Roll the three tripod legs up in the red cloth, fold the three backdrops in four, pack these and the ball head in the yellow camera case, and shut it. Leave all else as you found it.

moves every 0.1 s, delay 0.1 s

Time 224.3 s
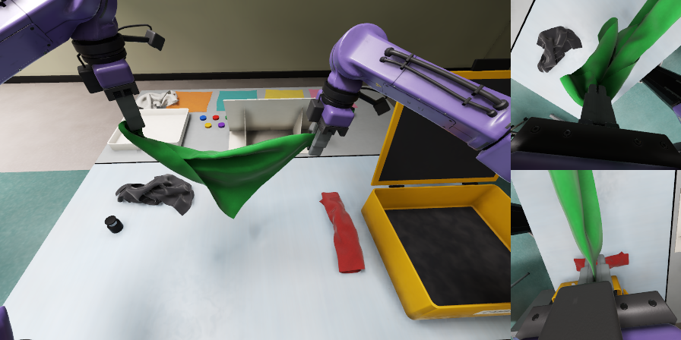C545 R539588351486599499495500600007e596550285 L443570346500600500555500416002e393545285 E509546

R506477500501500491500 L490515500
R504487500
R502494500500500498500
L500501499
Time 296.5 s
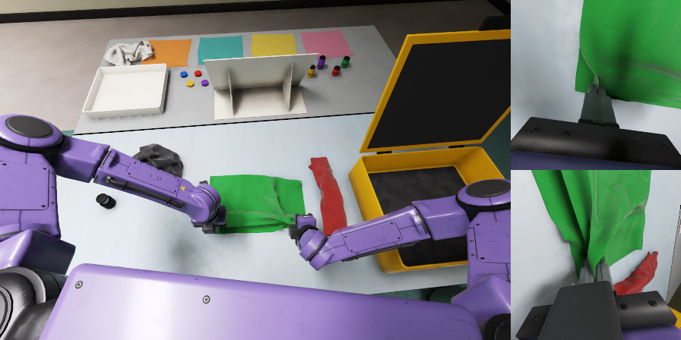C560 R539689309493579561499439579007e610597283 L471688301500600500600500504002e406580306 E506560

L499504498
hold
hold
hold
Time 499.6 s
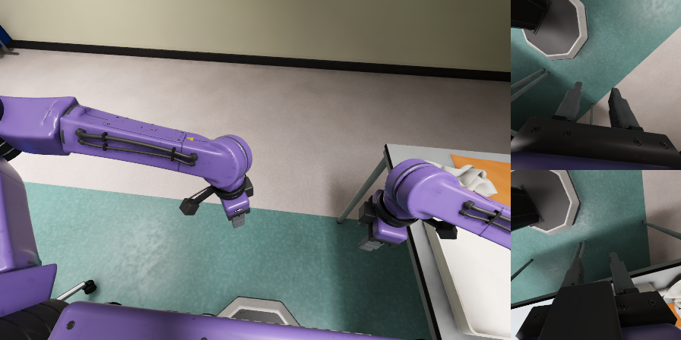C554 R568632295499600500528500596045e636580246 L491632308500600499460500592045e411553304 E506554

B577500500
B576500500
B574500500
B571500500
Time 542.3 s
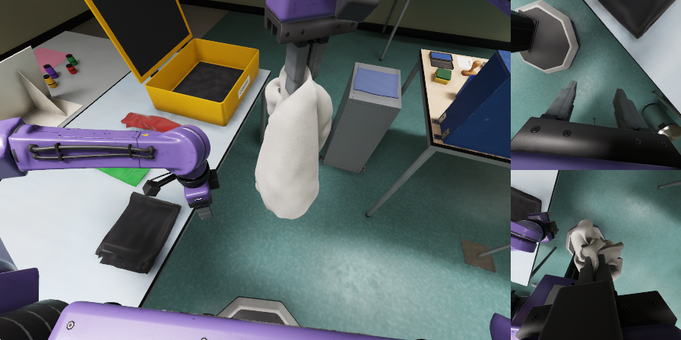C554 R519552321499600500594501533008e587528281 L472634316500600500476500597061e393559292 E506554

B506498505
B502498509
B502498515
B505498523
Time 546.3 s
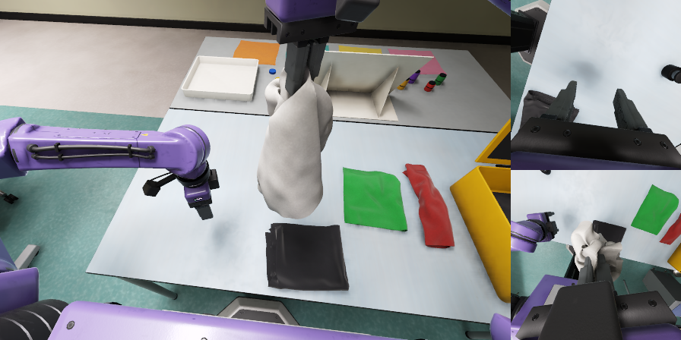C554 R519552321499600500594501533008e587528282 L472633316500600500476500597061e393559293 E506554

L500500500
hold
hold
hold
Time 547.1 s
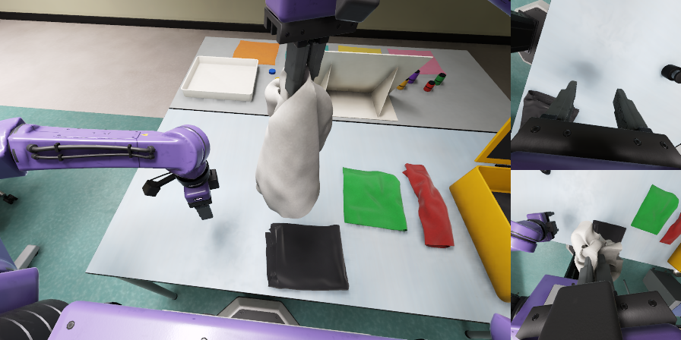C554 R519552321499600500594501533008e587528282 L472633316500600500476500597061e393559293 E506554

hold
hold
hold
hold
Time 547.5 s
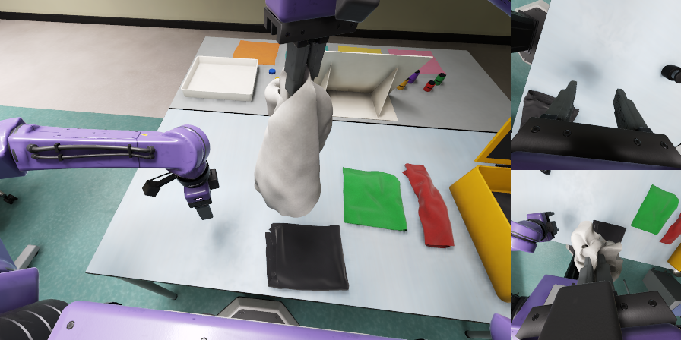C554 R519552321499600500594501533008e587528282 L472633316500600500476500597061e393559293 E506554

hold
hold
hold
hold
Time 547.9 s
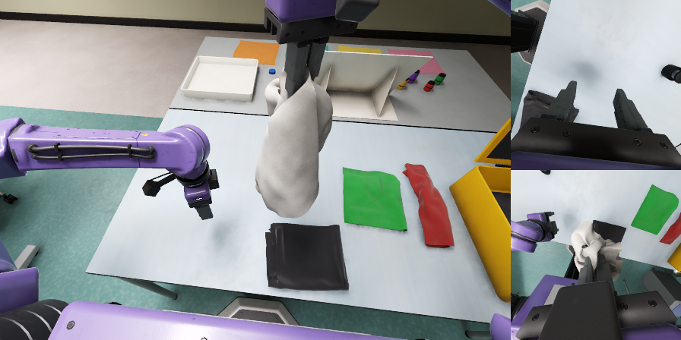C554 R519552321499600500594501533008e587528282 L472633316500600500476500597061e393559293 E506554

hold
hold
hold
hold
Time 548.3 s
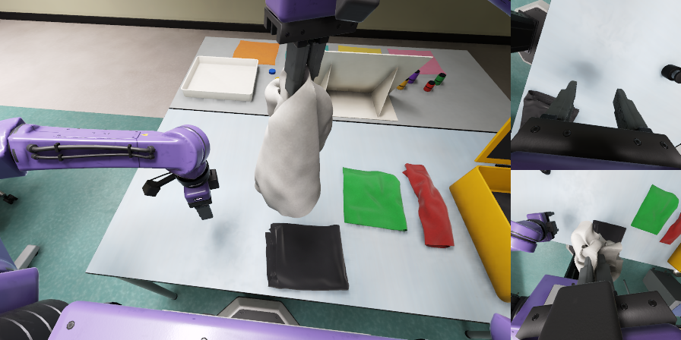C554 R519552321499600500594501533008e587528282 L472633316500600500476500597061e393559293 E506554

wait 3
L500499500500500498500
L500499501500501496500
L499499502500502492500
L498498503500504489500
L498498503501505485500
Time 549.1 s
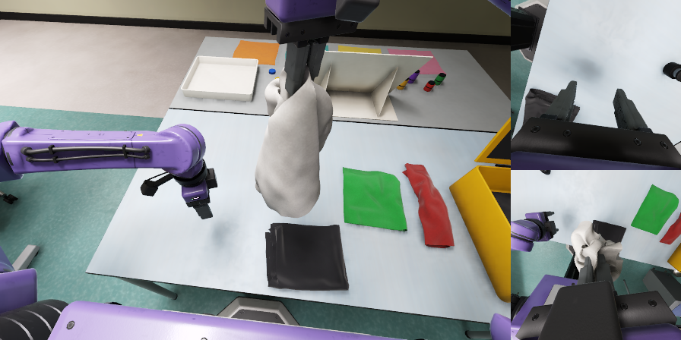C554 R519552321499600500594501533008e587528282 L472633317505600500478501597061e391560292 E506554

L498497504501506482500
L499497504500506480500
L499497504500506479500
L500497504500506479500
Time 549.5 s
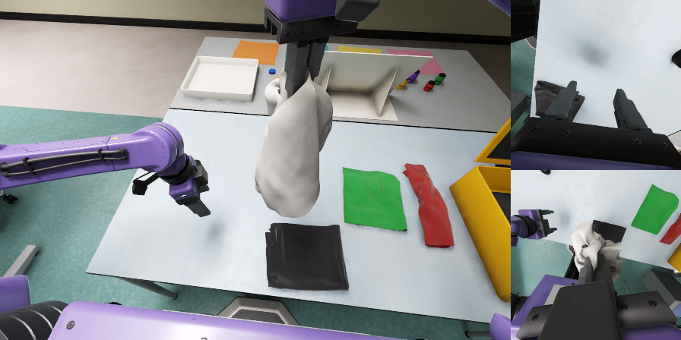C554 R519552321499600500594501533008e587528282 L471632318525597499485505599061e384565284 E506554

L500497504500506479500
L501497504501506479500
L502497504501506479500
L502496504501506480500
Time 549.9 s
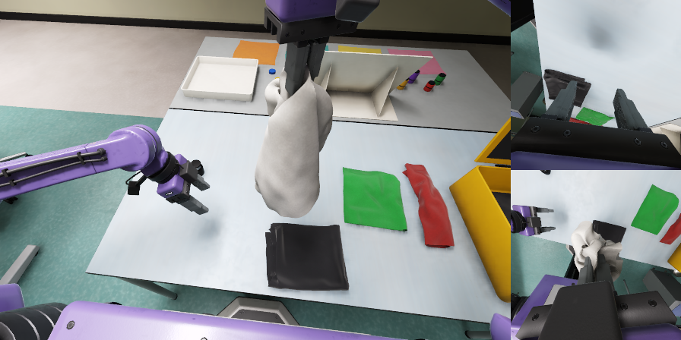C554 R519552321499600500594501533008e587528282 L472631319547588497493507600061e378570274 E506554

L503496504500506480500
L504496503500505479500
L504497504500504479500
L505497504501503478500
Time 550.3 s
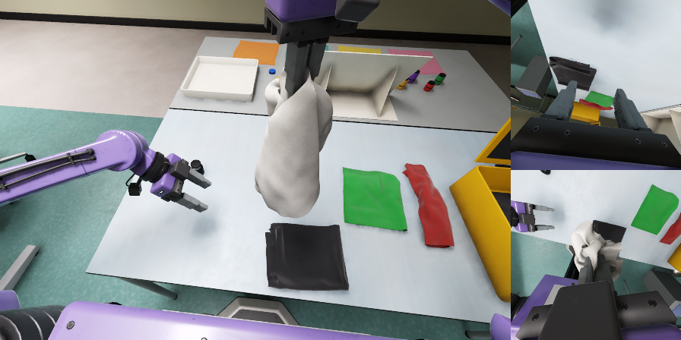C554 R519552321499600500594501533008e587528282 L473630320565575493501508600061e375573269 E506554

L505496504501502479500
L505496504501501478500
L506497504501501479500
L506497504501501478500
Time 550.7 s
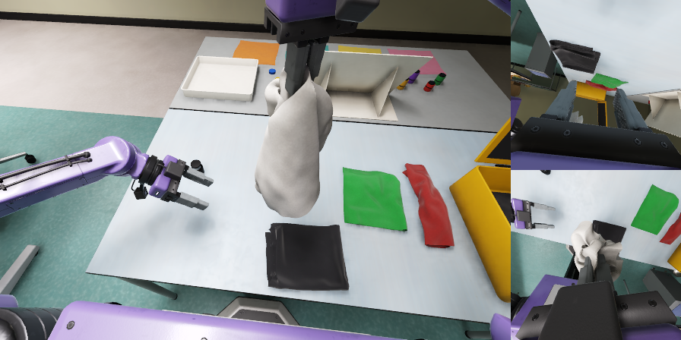C554 R519552321499600500594501533008e587528282 L474629321581558492505506600061e375575266 E506554

L507497504501501479500
L507497504500501478500
L508497504500501478500
L508498504500501478500
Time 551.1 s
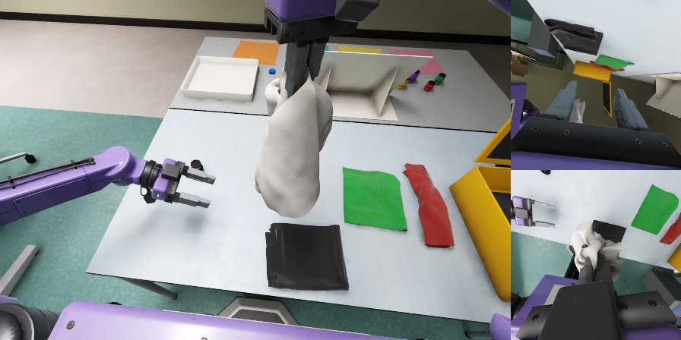C554 R519552321499600500594501533008e587528282 L476628323591540491508504600061e375577267 E506554

L508498504501501479500
L508498504501500480500
L507498504501500482500
L506499503500500486500
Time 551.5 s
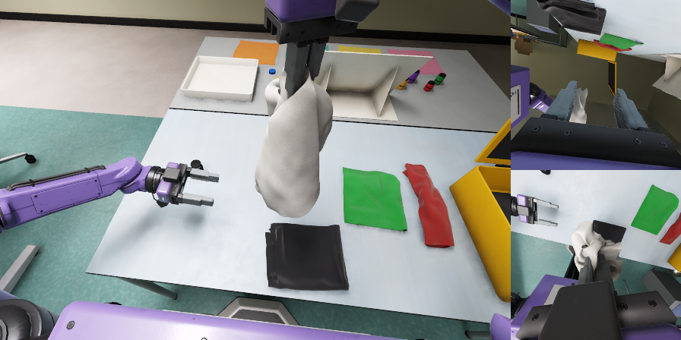C554 R519552321499600500594501533008e587528282 L479628324598514490510501600061e377580272 E506554

L504499502500500491500
L503500500500500495500
hold
hold
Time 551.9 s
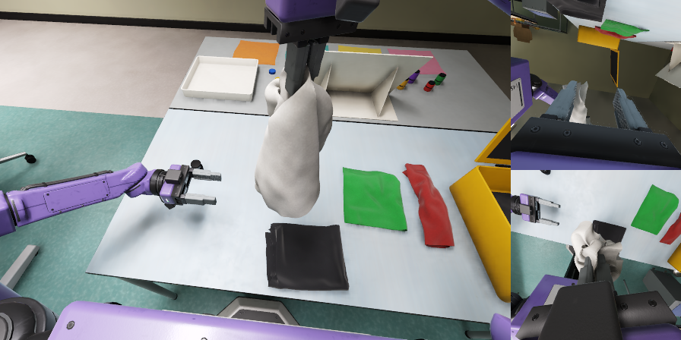C554 R519552321499600500594501533008e587528282 L480627325599504490510500600061e379583274 E506554

hold
R500502501
R500505502
R501510503
R502515505
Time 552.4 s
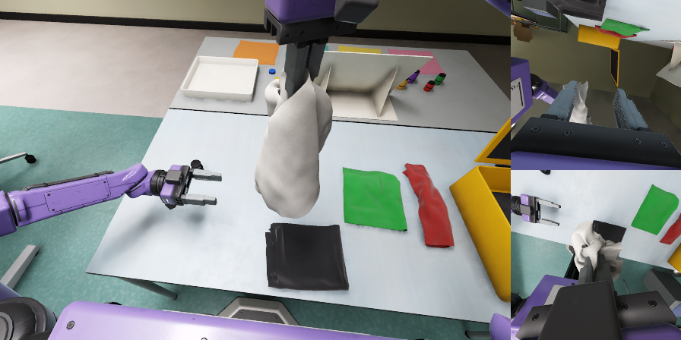C554 R519553321499600500595501533008e587528282 L480627325599503490510500600061e379583275 E506554

R502521507
R502524509
R502527509e505518511
R502527510e506519511
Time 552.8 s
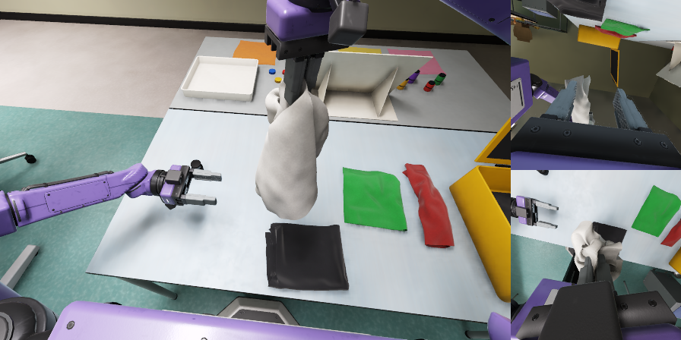C554 R520558323499600500595501533008e589531284 L480627325599503490510500600061e379583275 E506554

R502527509e505519511
R502527510e504518510 L500499500
R502527509e505518509
R502527510500500499500e503518509
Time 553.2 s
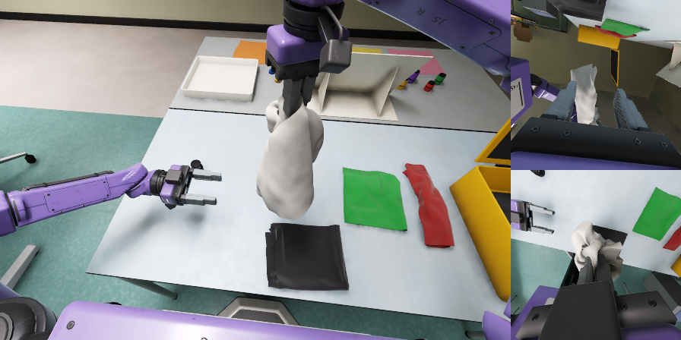C554 R520567326499600500594501533008e591537288 L480627325599503490510500600061e379583275 E506554

R502527509
R502527509
R501525509
R501522508
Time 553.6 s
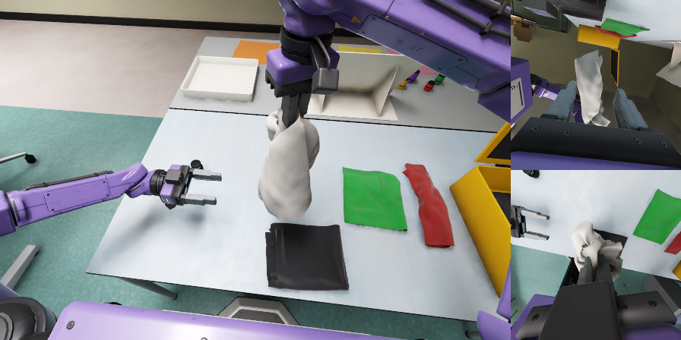C554 R521576330500600500595500533008e592543290 L480627325599503490510500600061e379583275 E506554

R501517506
R501512503
R501506502
hold
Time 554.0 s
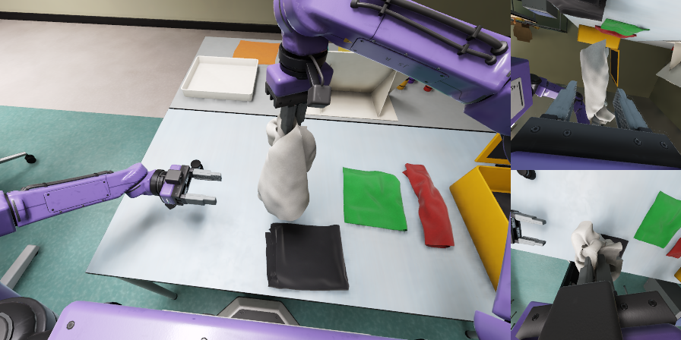C554 R521583332500600500595500533008e592547292 L480627325599503490510500600061e379583275 E506554

hold
hold
hold
L500500500
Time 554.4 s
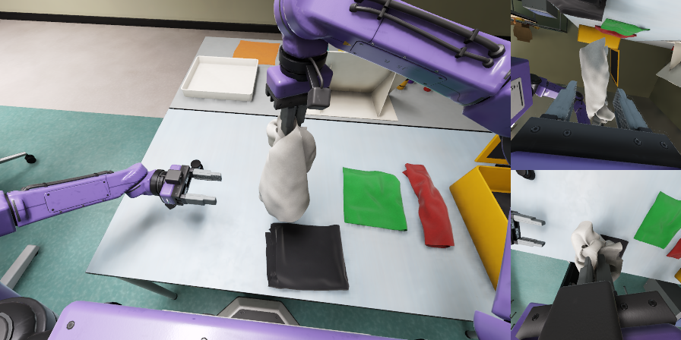C554 R521583332500600500595500533008e593547292 L480627325599503490510500600061e379583275 E506554

hold
hold
hold
hold
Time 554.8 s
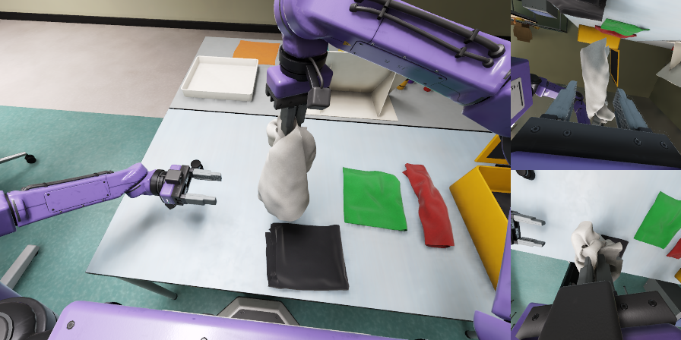C554 R521583332500600500595500532008e593547292 L480627325599503490510500600061e379583275 E506554

hold
hold
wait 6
R500498500
R500495500e499500501
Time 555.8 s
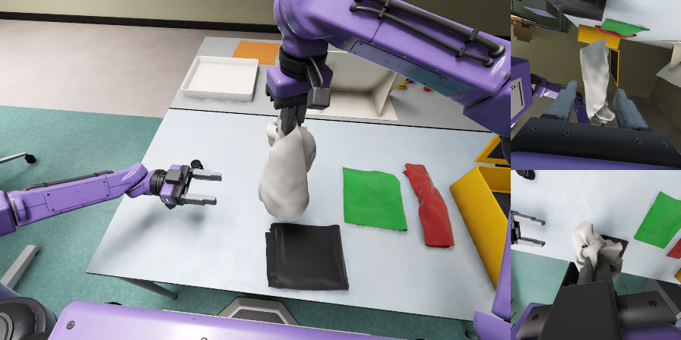C554 R521583332500600500595500532008e593547292 L480627325599503490510500600061e379583275 E506554

R500490500e498497500 Le500503499
R500484499e497494499
R500479499
R500475499
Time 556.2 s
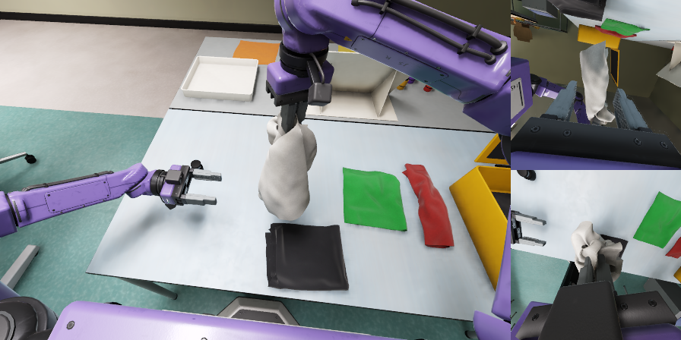C554 R521582332500600500595500532008e592546292 L480627325599503490510500600061e379584274 E506554

R500474500
R500474500
R500476500
R500478500
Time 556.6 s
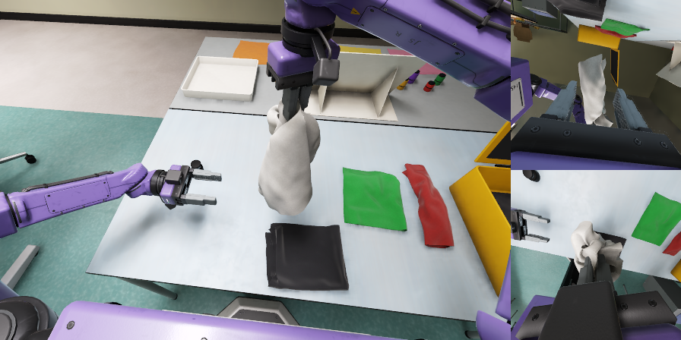C554 R521573332500600500595500533008e590541290 L480628325599503490510500600061e379584274 E506554

R500483499e495492497
R500488500
R500493500
hold
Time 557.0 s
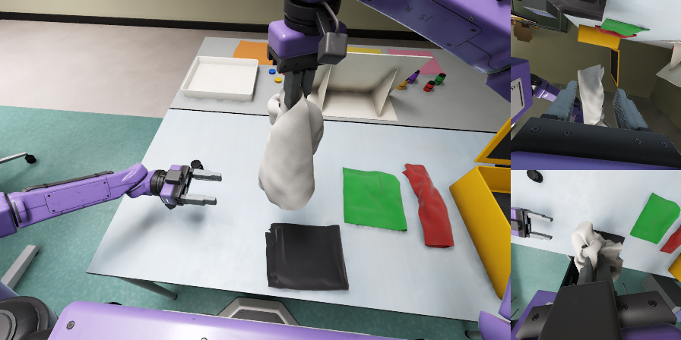C554 R521567332500600500595500533008e588538289 L480627325599503490510500600061e379584274 E506554

hold
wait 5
R500500500500498500500
R499500500500497500500
R499499500500495500500
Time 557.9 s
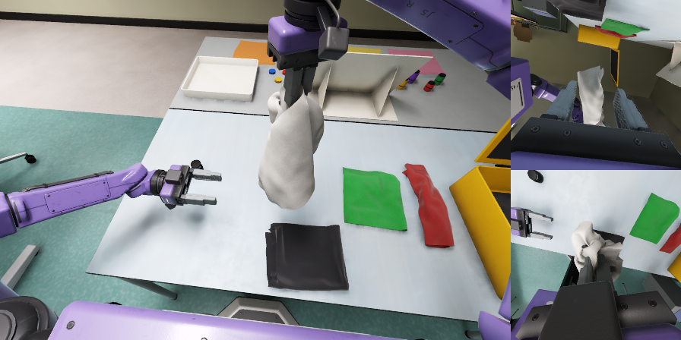C554 R521566332500600500594500533008e588537289 L480627325599503490510500600061e379584274 E506554

R498499500500492500500
R498498500500488500500
R497499500500485500500
R497498500500483500500
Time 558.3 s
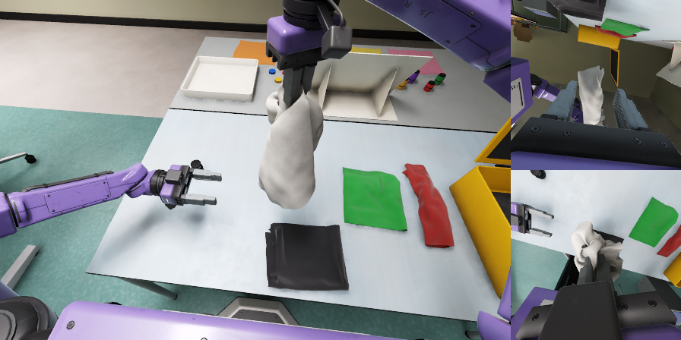C554 R521566332500600500592500540008e588538289 L480627325599503490510500600061e379584274 E506554

R496498500500482500500e496507505
R496498500500481500500e495508506
R496498500500480500500
R496498500500480500500
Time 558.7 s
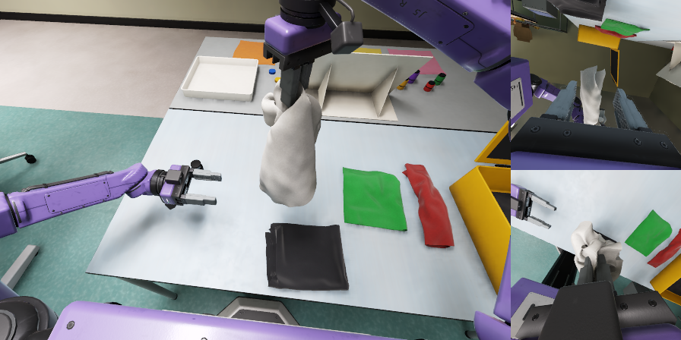C554 R520565332500600500582500557008e586540291 L480627325599503490510500600061e379584274 E506554

R496498500500480500500e496499501
R496498500500480500500
R496497500500480500500
R496498500500480500500e496497500
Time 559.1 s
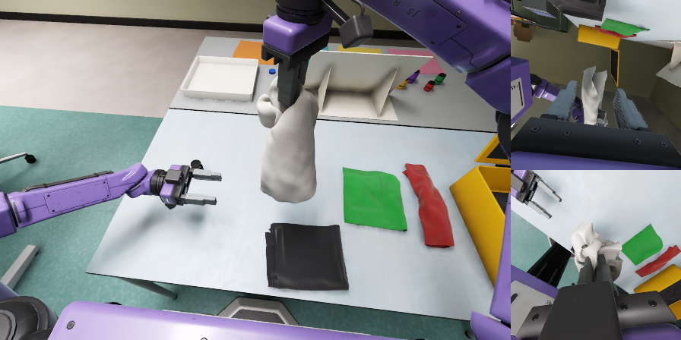C554 R518564332500600500567500574008e585540291 L480627325599503490510500600061e379584274 E506554

R496498500500480500500
R496498501500480500500
R496498500500480500500e496497499
R496498500500480500500
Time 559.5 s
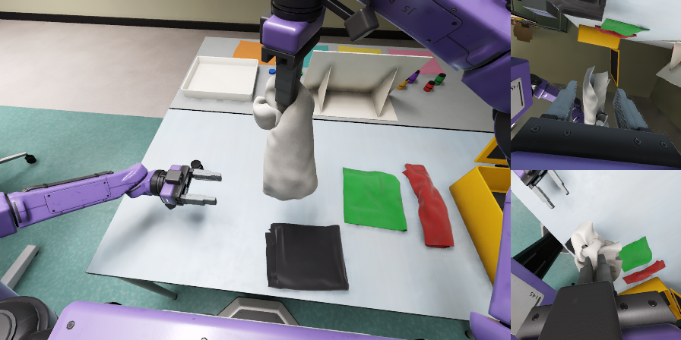C554 R517564333500600500549500587008e584540292 L480628325599503490510500600061e379584274 E506554

R496498500500480500500
R496497500500479500500e496497499
R496497500500479500500
R496498500500480500500
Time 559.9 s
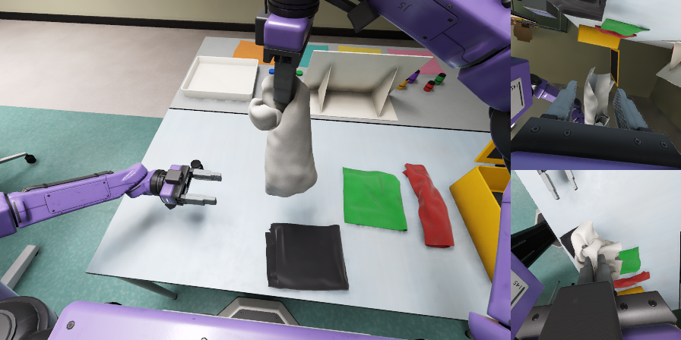C554 R516563333500600500531500595008e582539292 L480627325599503490510500600061e379584274 E506554

R496498500501480500500e497497499
R496498500501480500500
R496498501500480500500
R496497500500480500500e495497499
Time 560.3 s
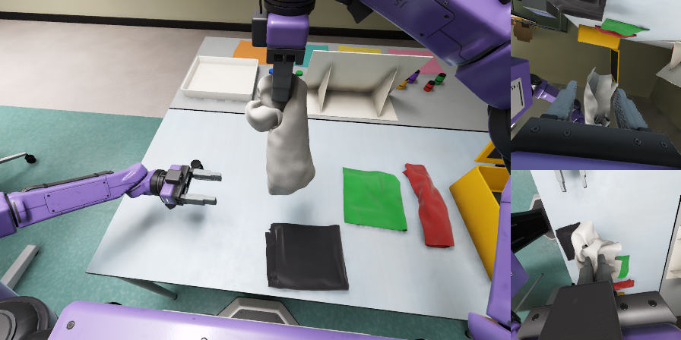C554 R514563333500600500506500600008e581538292 L480627325599503490510500600061e379584274 E506554

R496498500500480500500
R496497500500480500500
R496498500500480500500
R497498500500481500500e496498500
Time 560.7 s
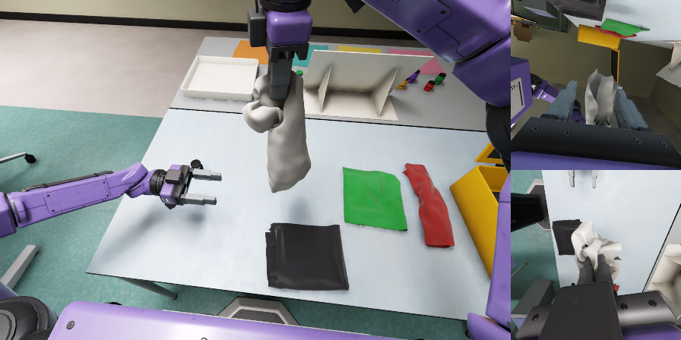C554 R513562333500600500486500599008e579538292 L480627325599503490510500600061e379584274 E506554

R497499500500482500500
R497498500500485500500
R497498500500488500500
R498499500500491500500e498496499
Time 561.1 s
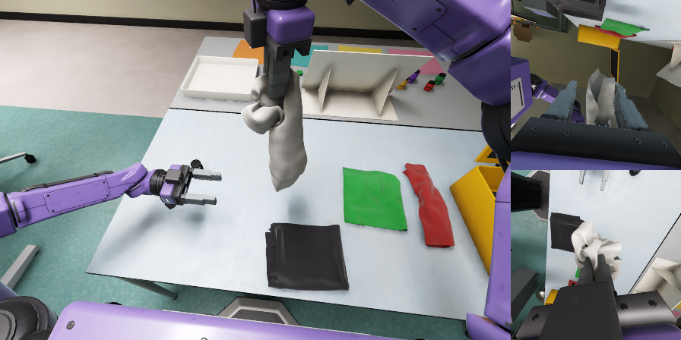C554 R512561333500600500464500593008e578538292 L480627325599503490510500600061e379584274 E506554

R499499500500494500500
hold
hold
hold
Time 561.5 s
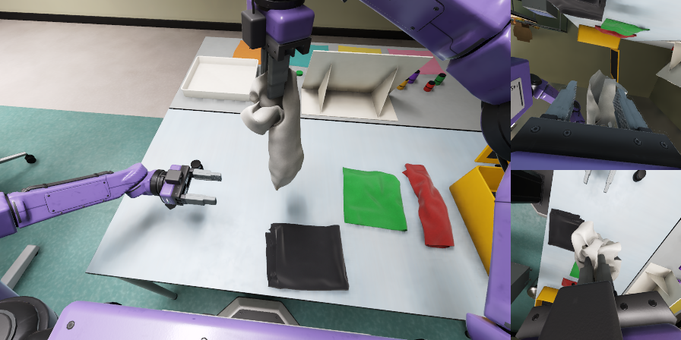C554 R511561333500600500456500590008e578537291 L480627325599503490510500600061e379584274 E506554

R500500500
hold
hold
hold
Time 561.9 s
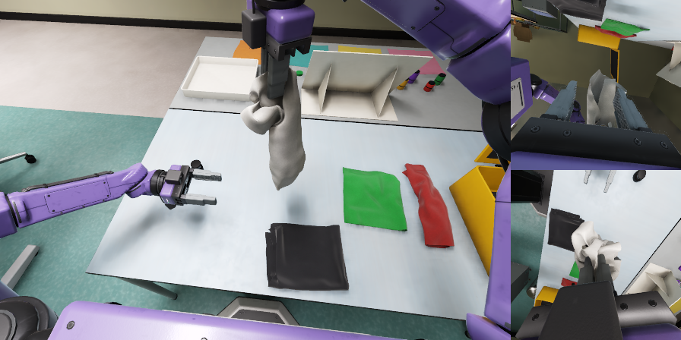C554 R511561333500600500456500590008e578537291 L480627325599503490510500600061e379584274 E506554

hold
hold
hold
hold
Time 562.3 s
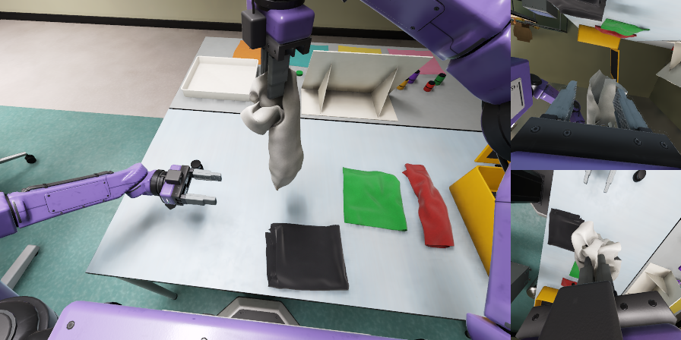C554 R511561333500600500456500590008e578537292 L480627325599503490510500600061e379584274 E506554

hold
hold
hold
hold
L503500499500499499497
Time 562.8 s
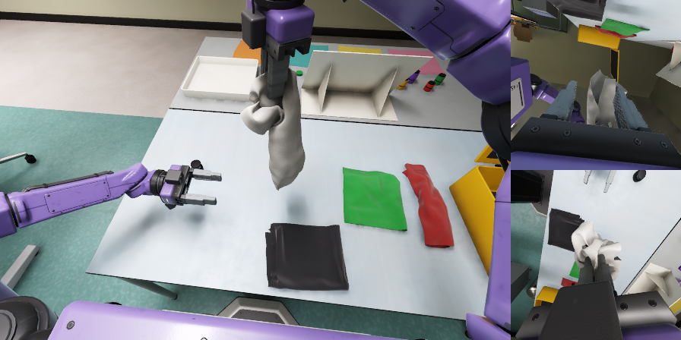C554 R511561333500600500456500590008e578537292 L480627325599503490510500600061e379584274 E506554

L506500499500498498500
L513500498500496497500
L519499497501494495494
R500500500500499500500 L525499496501491493500
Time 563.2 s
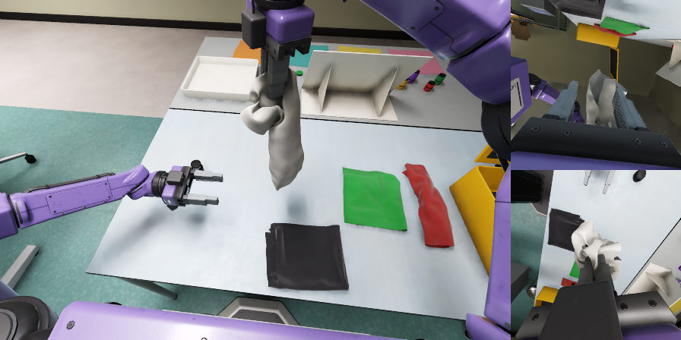C554 R511561333500600500456500590008e578537292 L482627324600502492508500600058e379585274 E506554

L529499495501489492496
L531500495500488491500
L532500495500488491496
L532500494500488491500
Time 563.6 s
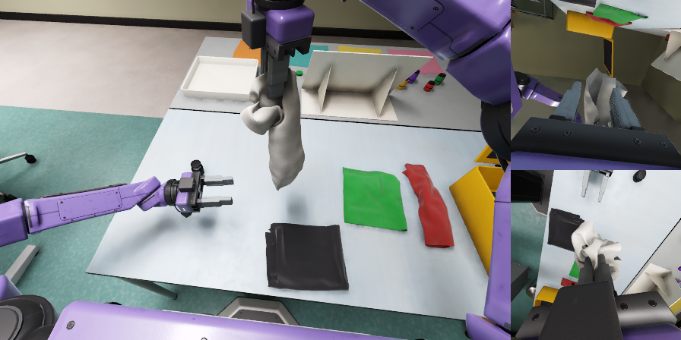C554 R511561333500600500456500590008e577537292 L491627323600493503497499600048e380588276 E506554

L531499495501487491497
L529499495501488492500
L525500496501489493500
L520500496500492494500
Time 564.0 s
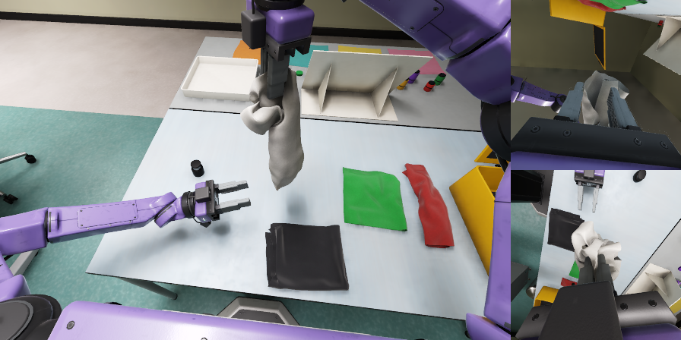C554 R511561333500600500456500590008e577537292 L501627321597483516484499599041e383595277 E506554

L514500497500494496500
hold
hold
hold
